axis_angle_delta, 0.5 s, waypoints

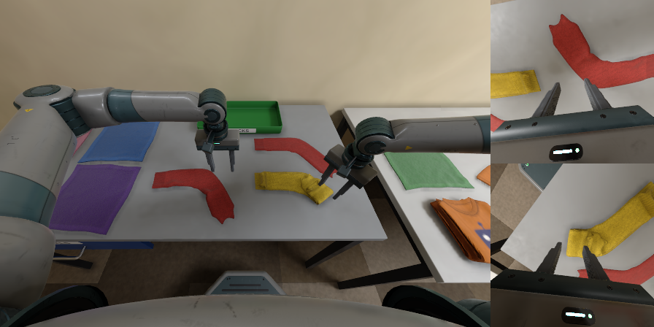R 448 -297 868, 3 2 -100, 81 58 4, 53. L 524 82 892, 0 0 -100, 0 100 0, 61. Base. Head 0 52. Camera 131 -1 1418, 62 0 -79, 0 -100 0

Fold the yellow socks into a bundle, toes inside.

right position: 0.2 0.2 -5.0; rotation: 0.60 -0.80 0.00 6.1; gripper: 4.6
left position: 0.0 0.0 0.0
base: 0.0 0.0 0.0
